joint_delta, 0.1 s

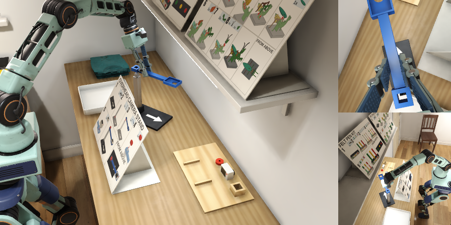R joints -39 48 1 62 -25 73 -79, 586 309 1019, 24 -32 -92, -80 -59 0, 21. Torso joints 375. Base. Camera 225 -1049 1788, 27 77 -58, 95 -32 0

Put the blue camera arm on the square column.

R499503499505499493504479 B500500500
